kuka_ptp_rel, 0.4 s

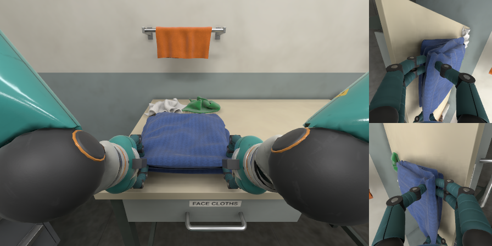R joints 90 40 -115 119 14 -79 -51, 477 -109 841, 79 0 -62, -62 0 -79, 15, tips 0 -16 145, 12 16 146, -12 16 146. L joints 100 33 -127 119 -163 75 142, 478 104 841, 79 -1 -62, 62 0 79, 15, tips 0 16 144, 12 -16 146, -12 -16 146. Torso joints 486. Base. Head 0 26. Camera 200 0 1074, 90 0 -44, 0 -100 0

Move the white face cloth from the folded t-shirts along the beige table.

R: PTP_REL {A1 0.32, A2 0.28, A3 0.20, A4 0.88, A5 0.72, A6 -0.20, A7 -0.18}
R: GRIP(30.9)
R: SET_thumb({thumb_x 0.0, thumb_y -6.4, thumb_z 0.0})
R: SET_index({index_x 0.0, index_y 6.1, index_z 0.1})
R: SET_middle({middle_x 0.0, middle_y 6.2, middle_z 0.0})
L: PTP_REL {A1 0.37, A2 0.36, A3 0.25, A4 0.84, A5 0.64, A6 -0.02, A7 -0.28}
L: GRIP(32.0)
L: SET_thumb({thumb_x 0.0, thumb_y 4.3, thumb_z 0.7})
L: SET_index({index_x 0.0, index_y -5.3, index_z 0.0})
L: SET_middle({middle_x 0.0, middle_y -6.3, middle_z 0.2})
